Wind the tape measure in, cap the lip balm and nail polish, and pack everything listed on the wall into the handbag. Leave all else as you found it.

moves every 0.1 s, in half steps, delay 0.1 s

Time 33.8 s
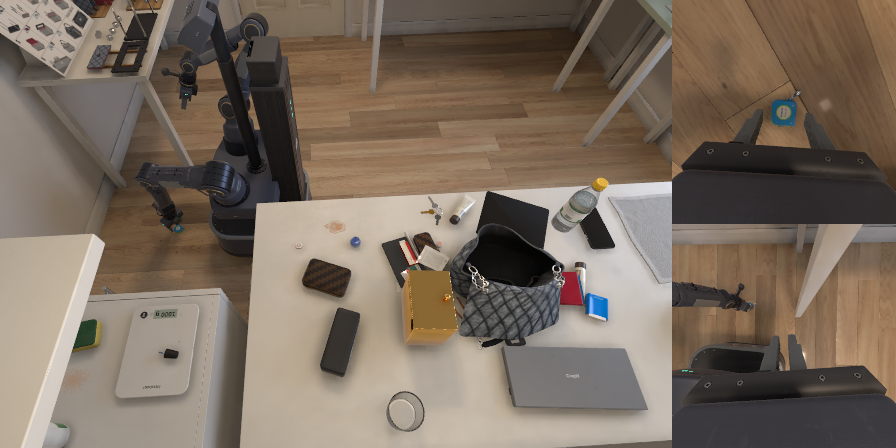C558 R324784587458590493484500599011e420700595 L276932517483598511554500584059e306801496

L500540500502500501474
L500520500
hold
hold
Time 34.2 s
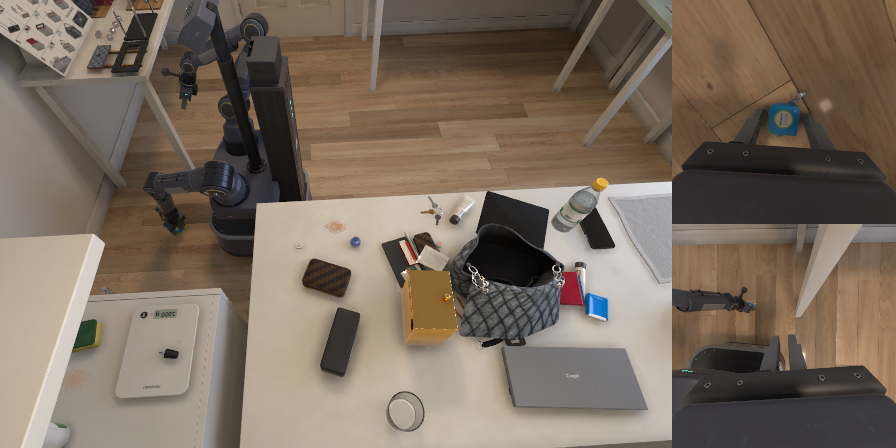C558 R324784587458590493484500599011e420700595 L276938517482598511554500584059e308808494

hold
hold
hold
hold
hold
L500498500500500500490
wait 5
L500474500
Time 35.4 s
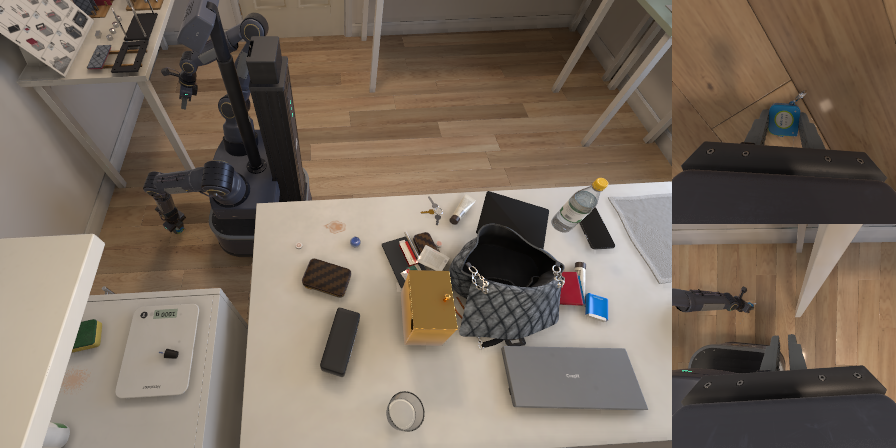C558 R324784587458590493484500599011e420700595 L276938517482598511554500584041e308807494

L500448500
L500426500
L504416500
L507396500
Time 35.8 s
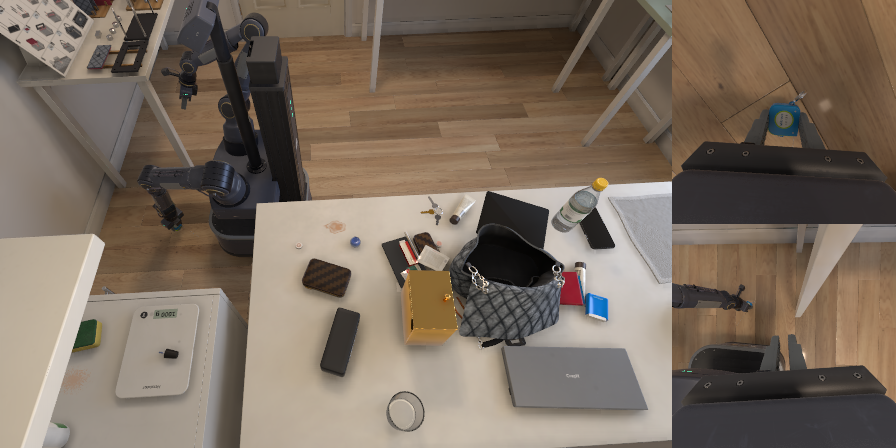C558 R324784587458590493484500599011e420700595 L276927517482598511554500584041e304792498

L509378501
L512370500
L513370498
L512370500
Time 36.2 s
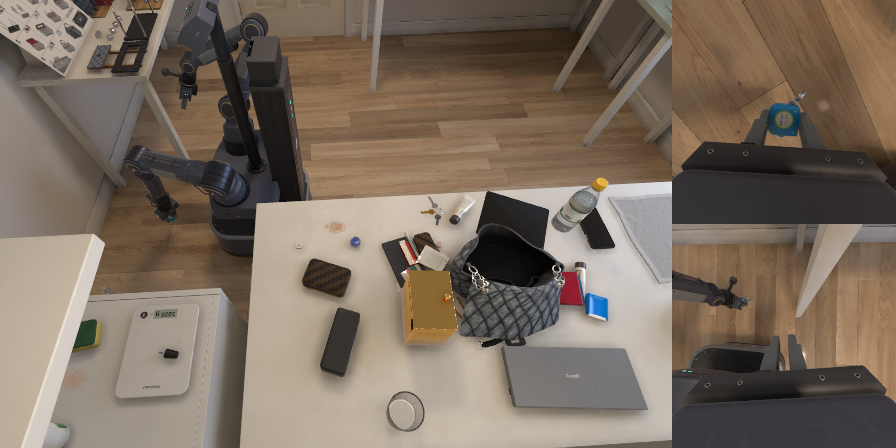C558 R324784587458590493484500599011e420700595 L278902517482598511554500584041e304765501

L512370500
L512370500
L512372500
L512372500e544392454
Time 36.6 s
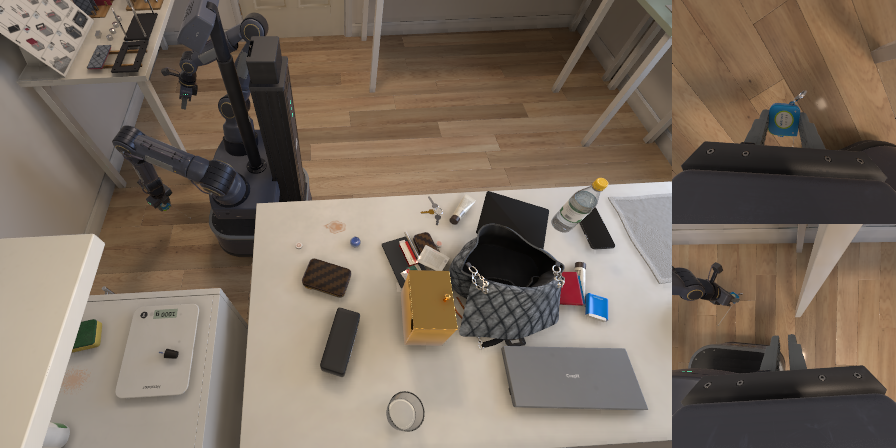C558 R324784587458590493484500599011e420700595 L281874517482598511554500584041e310739496

L512370500
L510368499
L512370500
L512372500
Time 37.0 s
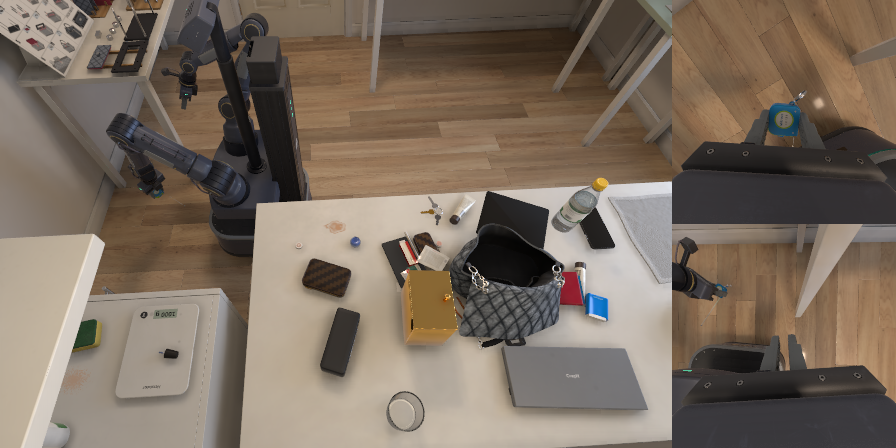C558 R324784587458590493484500599011e420700595 L283847517482598511554500584041e322719485

L512368500
L510370499
L510374499
L510374499
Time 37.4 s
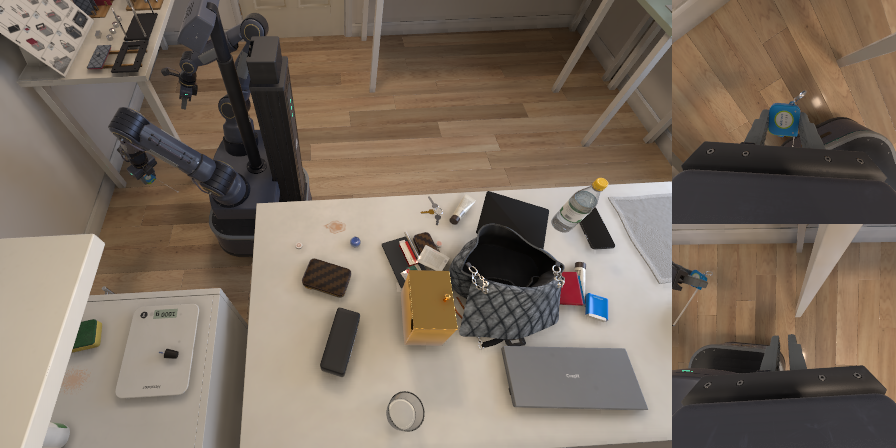C558 R324784587458590493484500599011e420700595 L285820517482598511554500584041e338705473

L512382500
L509404501
L506434501
L502466501
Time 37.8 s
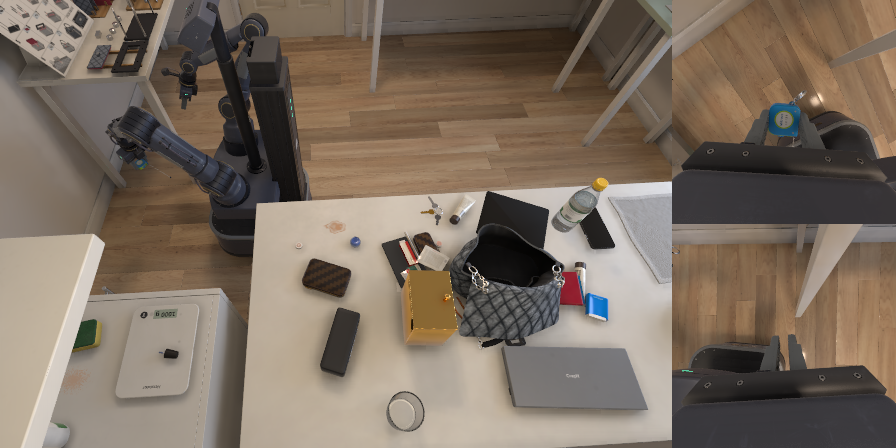C558 R324784587458590493484500599011e420700595 L287798517482598512554500584041e349699467

hold
hold
hold
hold
hold
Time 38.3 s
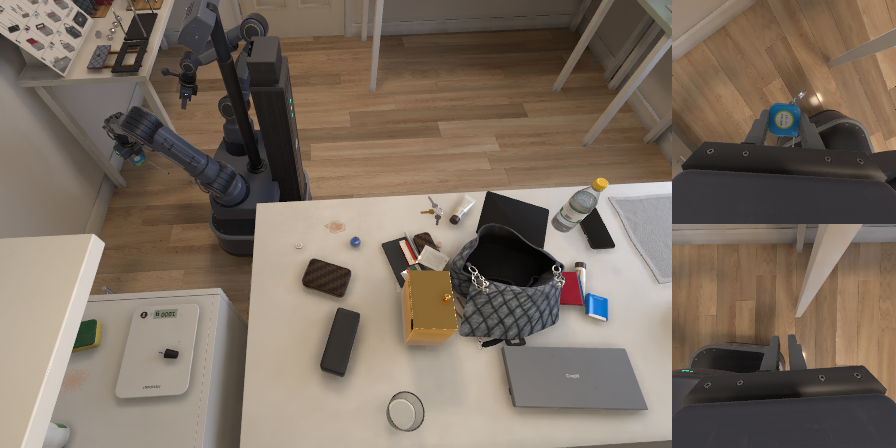C558 R324784587458590493484500599011e420700595 L287795517483598511554500584041e350699467

hold
L501500498
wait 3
L502496501
R500494500e500492500 L502492501e499494497
R500486500e500486500 L502486501e498486499
R501478498e500478500 L501480498e498478499
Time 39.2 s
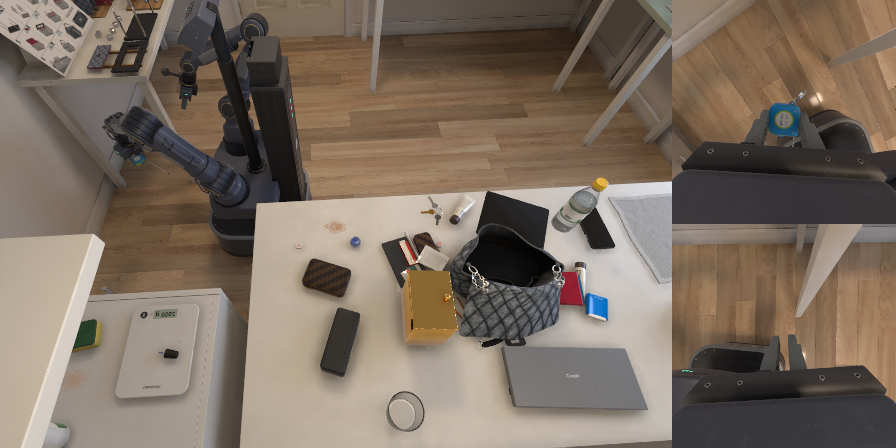C558 R324784587458590493484500599011e420699595 L287794517482598511554500584041e350698466

R503472499e500472500 L501474498e500474500
R503466499e500466500 L501466498e500466500
R500462500e497460501 L502460501e500460500
R500456500e500458500 L502454501e500458500
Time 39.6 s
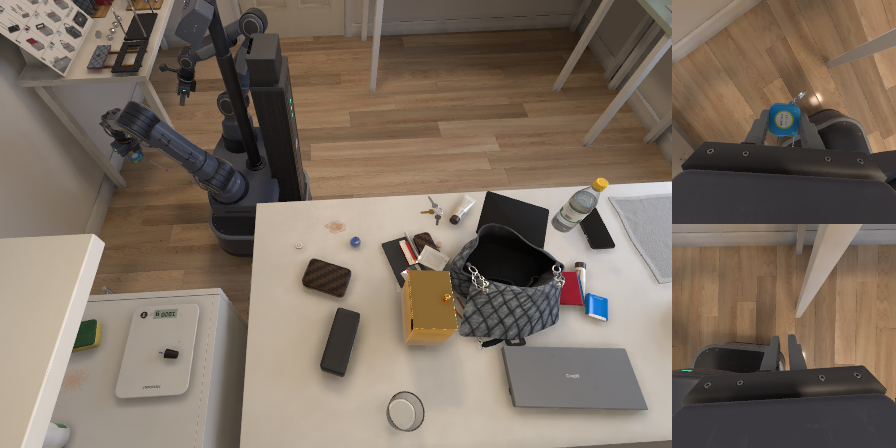C558 R324777587458590493484500599011e420692595 L287788517483598511554500584041e350691466

R500450500e503460499 L500448500e503458499
R503446499e505460499 L500446500e504456498
R503450499e504460500 L503450499e503456499
R501454498e500458500 L501456498e500458500
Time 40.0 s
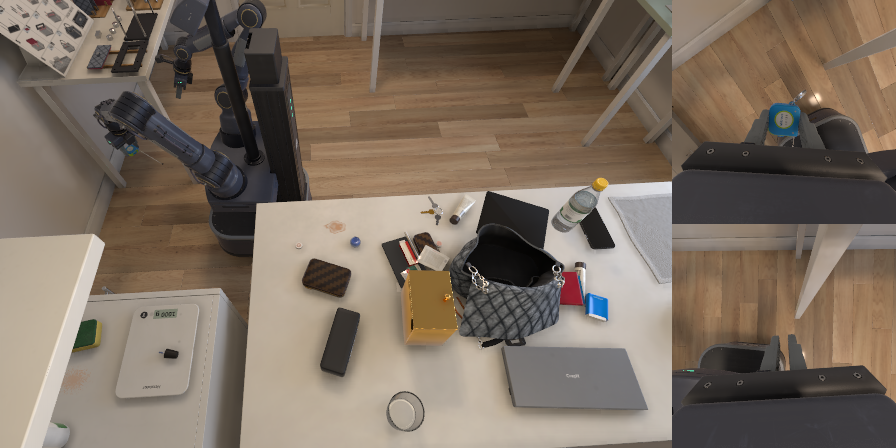C558 R324767587458590493484500599011e421684595 L287778517482598511554500584041e350682466

R500458500e497456501 L500458500e500458500
R500458500e498456499 L500458500e497458501
R503458499e500458500 L502456501e500458500
R503454499e502458501 L503454499e500456500
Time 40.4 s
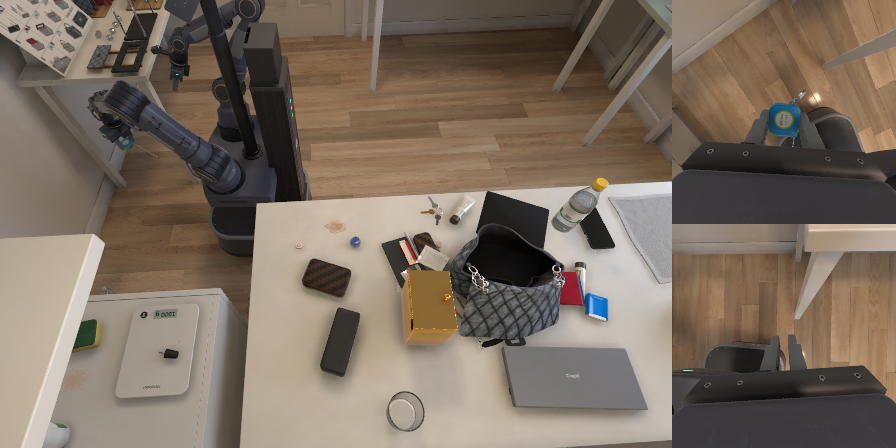C558 R324758587458590493484500599011e421675595 L287769517483598511554500584041e350673466

R503458499e499456502 L503458499e500456500
R500458500e498456499 L503458499e500458500
R500458500e498458499 L500458500e500458500
R501458498e500458500 L500456500e500460500
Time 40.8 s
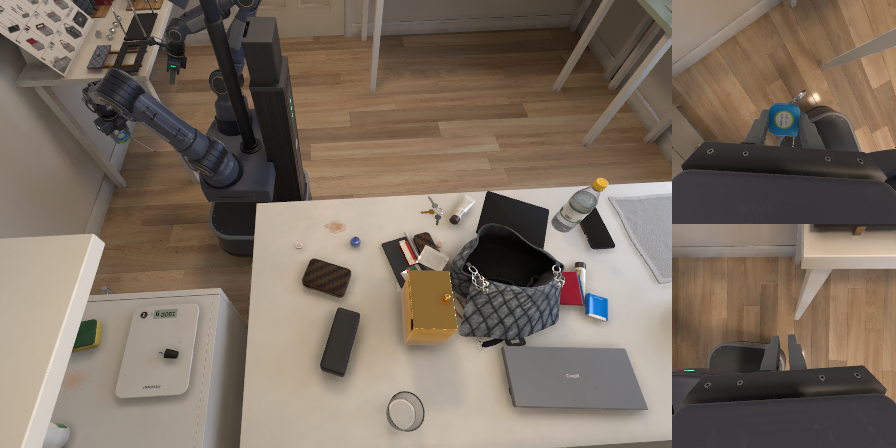C558 R324749587458590493484500599011e421666595 L288760517483598511554500584041e350664466

R503460499e500458500 L500458500e499458502
R503456499e502458501 L501456498e500458500
R502454501e500458500 L503456499e500456500
R500454500e500456500 L503456499e500456500
